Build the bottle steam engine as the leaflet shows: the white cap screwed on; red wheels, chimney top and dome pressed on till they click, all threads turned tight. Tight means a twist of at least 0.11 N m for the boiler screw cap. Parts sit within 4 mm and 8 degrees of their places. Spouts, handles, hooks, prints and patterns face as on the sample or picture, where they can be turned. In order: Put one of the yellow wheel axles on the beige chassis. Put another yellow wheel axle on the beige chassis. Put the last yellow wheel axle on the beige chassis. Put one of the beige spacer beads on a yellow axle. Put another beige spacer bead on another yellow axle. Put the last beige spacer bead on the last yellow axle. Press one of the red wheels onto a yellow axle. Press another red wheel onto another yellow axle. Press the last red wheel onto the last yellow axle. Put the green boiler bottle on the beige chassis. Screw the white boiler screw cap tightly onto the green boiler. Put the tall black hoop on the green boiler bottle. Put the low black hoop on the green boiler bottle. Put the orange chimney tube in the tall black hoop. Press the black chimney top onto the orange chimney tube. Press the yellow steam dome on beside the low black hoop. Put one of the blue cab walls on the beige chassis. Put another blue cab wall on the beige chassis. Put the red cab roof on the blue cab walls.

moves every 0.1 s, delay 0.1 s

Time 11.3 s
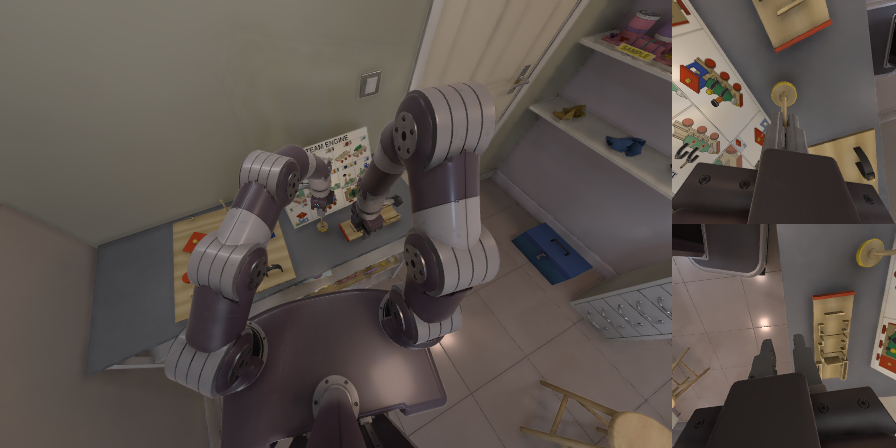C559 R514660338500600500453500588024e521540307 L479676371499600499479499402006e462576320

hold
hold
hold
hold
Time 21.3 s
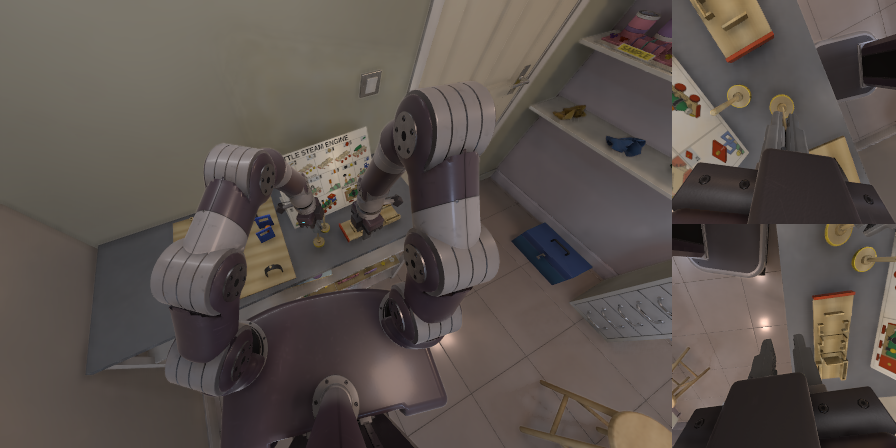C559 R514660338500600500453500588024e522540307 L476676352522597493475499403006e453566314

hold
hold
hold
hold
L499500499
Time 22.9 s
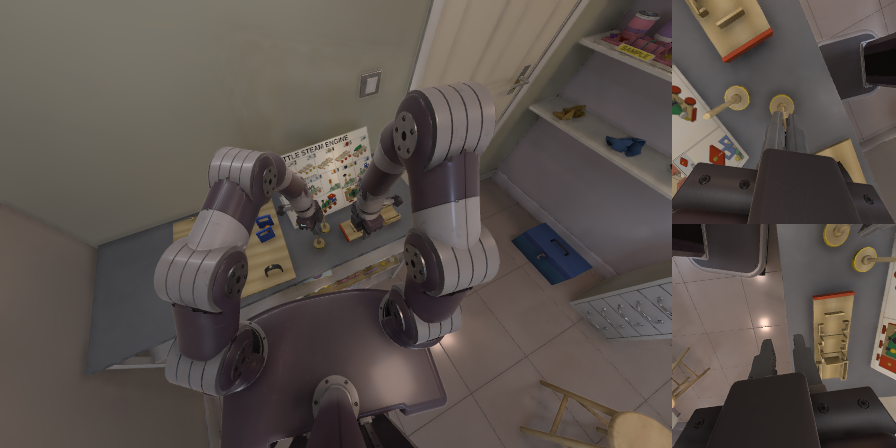C558 R514660338500600500453500588024e522540307 L475679352523597494475500403006e453569315

L500503499
L500504498
L500504498
L500499499
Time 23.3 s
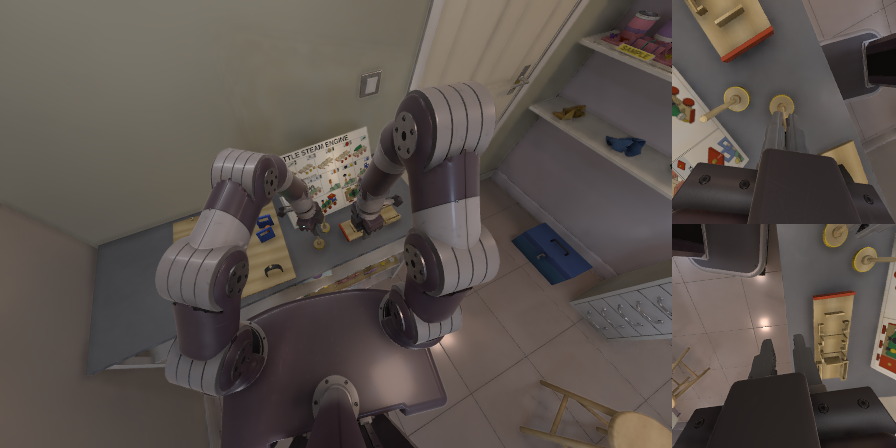C558 R514660338500600500453500588024e522540307 L476681353523597494475500403006e453570316

hold
hold
hold
hold
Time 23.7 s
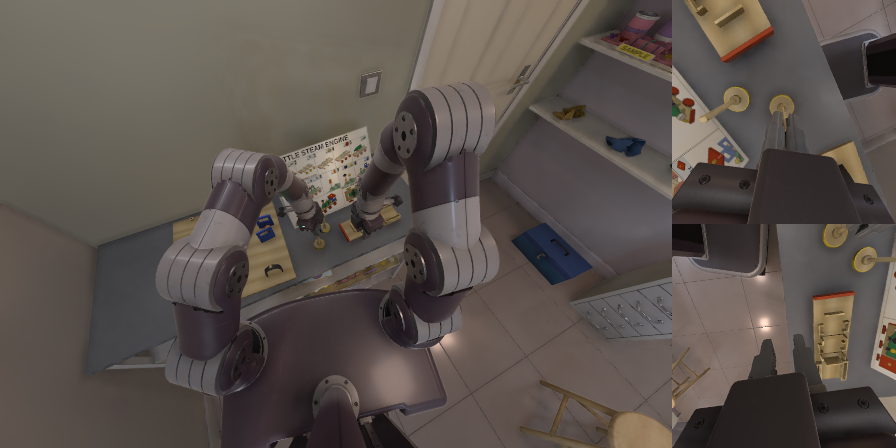C559 R514660338500600500453500588024e522540307 L476681352523597494475500403006e453570316

hold
L499498498
L499498497
L499499498
L499500499
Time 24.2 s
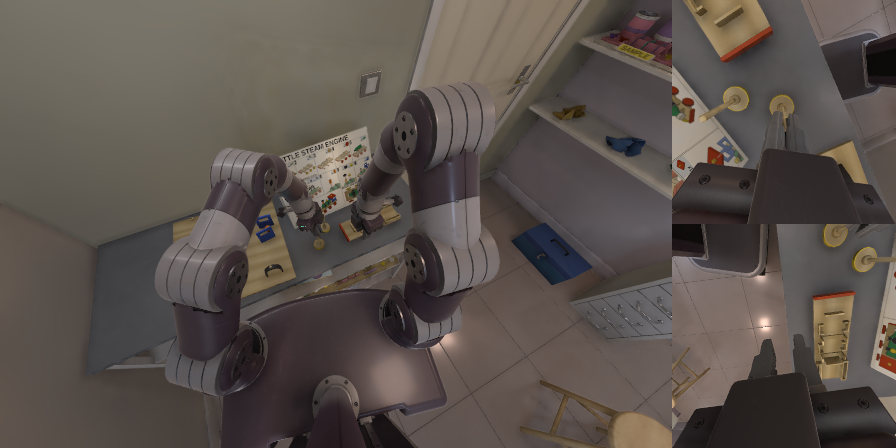C559 R514660338500600500453500588024e522540307 L476681352523597494475500403006e453569316

hold
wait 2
L500499499500500500522
hold
hold
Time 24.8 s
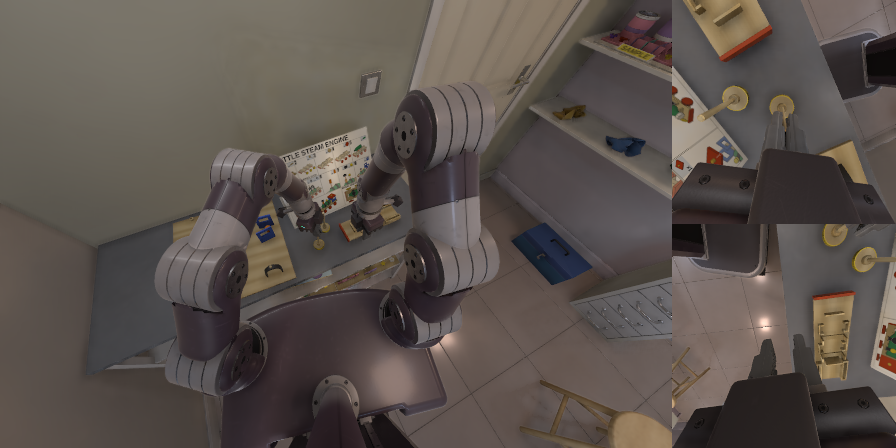C558 R514660338500600500453500588024e522540307 L475681352523597494475500403017e453569316

hold
L500490499
L500472499
L498464500500499500500
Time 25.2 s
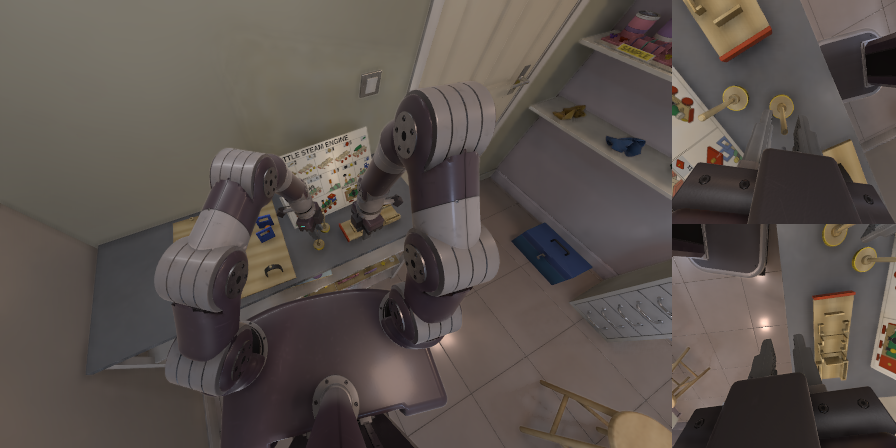C559 R514660338500600500453500588024e522540307 L475679352523597494475500403028e453568315

L494470501500496501500
L481479506500491501500
L464486512499485502500
L452491516499481503500
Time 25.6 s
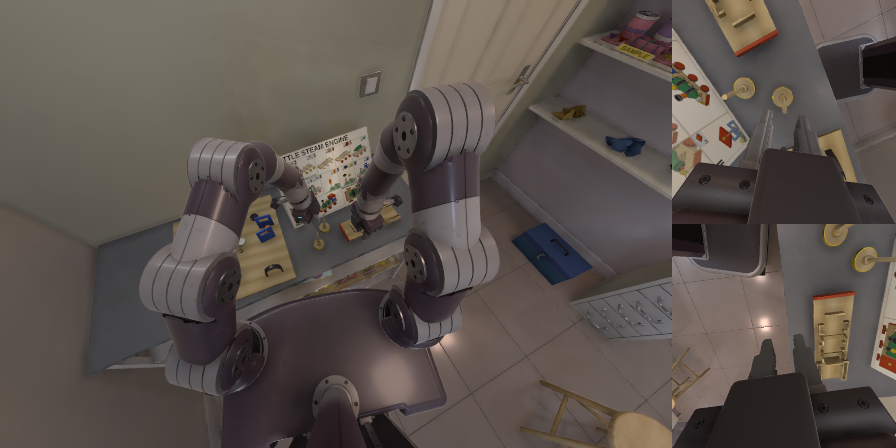C558 R514660338500600500453500588024e521540307 L471667354522597496482500402028e450560311

L448495518499479503500
L448498517500478502500
L447498517501476502500
L447498518501475503500
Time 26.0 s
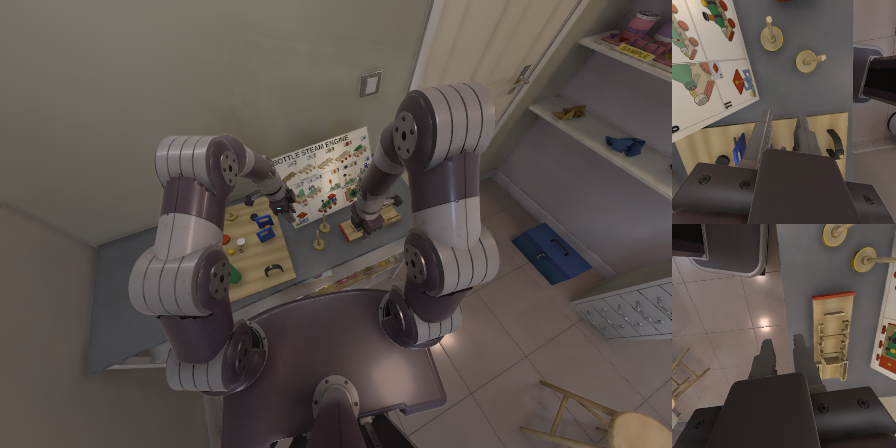C559 R514660338500600500453500588024e522540307 L447664362520598502517499401028e436560312

L447498518500475503500
L447498518501475502500
L447498518501474501500
L447498518502474500500
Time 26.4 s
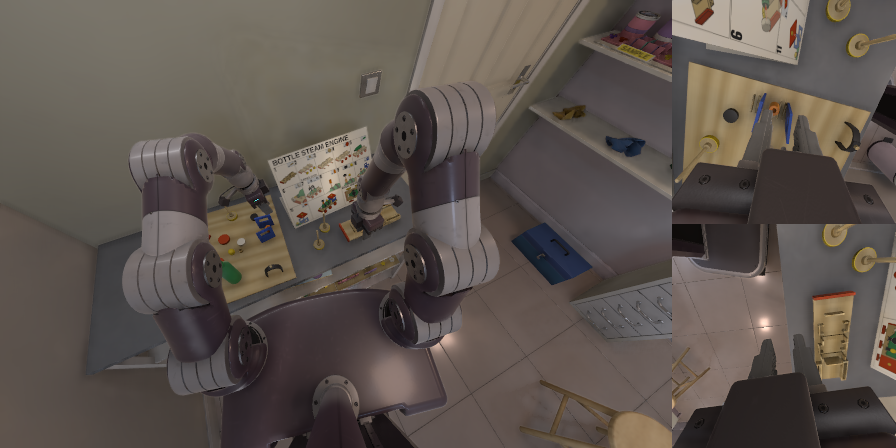C559 R514660338500600500453500588024e522540307 L427664370516598508548500412028e427562314

L448498518502475500500
L448498518502476500500
L447498518502476500500
L447499518502478500500
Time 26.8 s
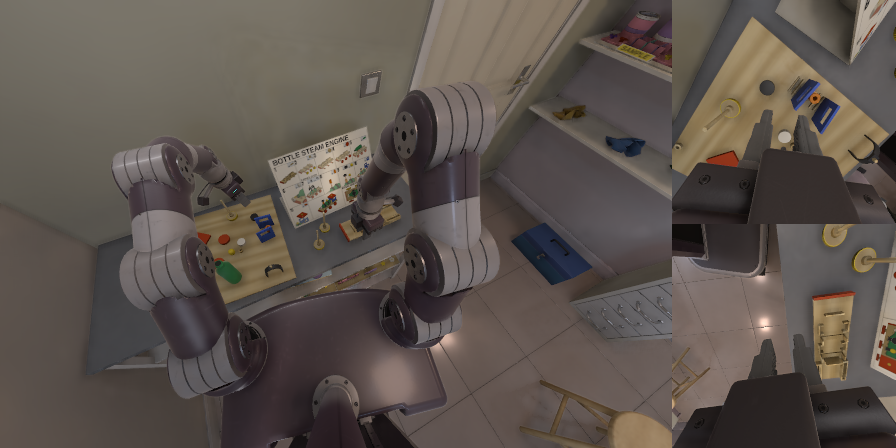C558 R514660338500600500453500588024e522540307 L404663378512598515577500437028e416568315

L448500518503480499500
L456505515503482499500
L471513510502487499500
L485513505501492500500
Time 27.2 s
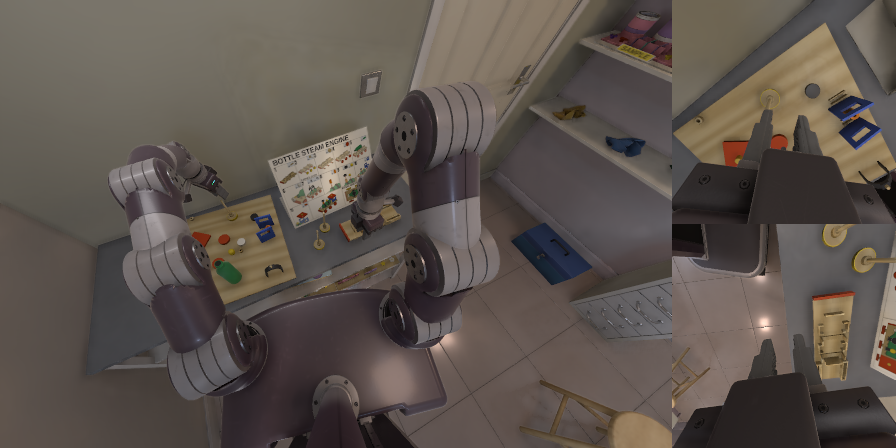C559 R514660338500600500453500588024e522540307 L381664386509597522594499465028e404581318

L495506502
hold
hold
L501499499
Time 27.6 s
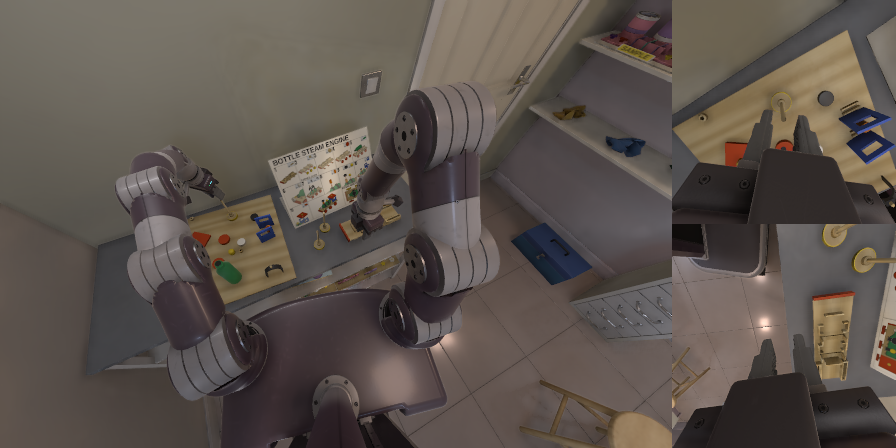C559 R514660338500600500453500588024e522540307 L378667387508597522595499470028e404583319

hold
hold
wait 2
L502507499
L502515499501500500500
